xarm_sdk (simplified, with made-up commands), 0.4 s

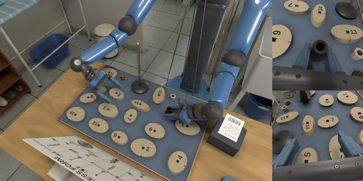R 641 -242 85, 0 84 -54, 100 0 0, 94. L 593 31 39, 0 -79 -62, -100 0 0, 36. Base. Camera 1074 161 821, -53 -33 -78, -48 88 -5
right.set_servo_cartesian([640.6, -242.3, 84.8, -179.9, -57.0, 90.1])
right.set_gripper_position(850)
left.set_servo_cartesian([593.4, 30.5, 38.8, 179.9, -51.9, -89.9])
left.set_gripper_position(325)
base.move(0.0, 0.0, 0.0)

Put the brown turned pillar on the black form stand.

right.set_servo_cartesian([640.3, -242.2, 85.2, -179.9, -57.0, 90.1])
left.set_servo_cartesian([594.4, -0.5, 111.7, 180.1, -52.3, -90.5])
left.set_gripper_position(236)
base.move(0.1, 0.1, 0.0)
